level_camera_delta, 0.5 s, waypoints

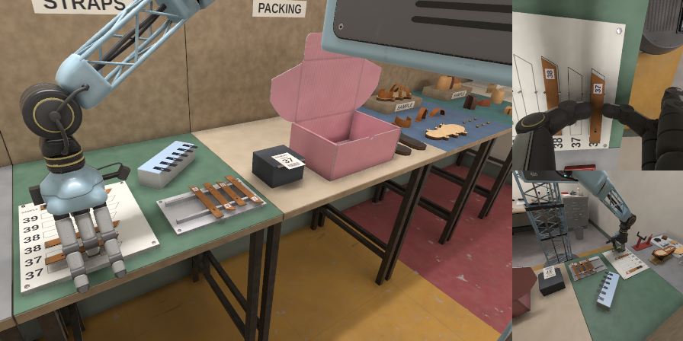R -309 460 483, 7 100 -7, 56 -9 -82, 12, tips 0 -19 158, 30 113 167, 0 16 160, -30 111 168. Base. Camera 496, 3 49 87, 100 -5 0

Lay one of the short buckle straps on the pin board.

R501506500500501499488t500502498i500504496m500498499r500505496 B500500500
